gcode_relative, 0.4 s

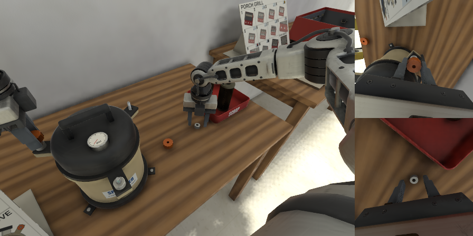R 477 -329 26, 0 0 -100, -59 -81 0, 48. L 481 125 202, 0 0 -100, 100 7 0, 34. Base. Camera 111 -39 508, 62 -34 -70, -48 -88 0

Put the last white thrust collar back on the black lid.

T1 G91 G1 X0.9 Y0.0 Z-8.6
T2 G91 G1 X-0.1 Y-0.7 Z-0.6 A0.0 B0.0 C0.0 S0.4
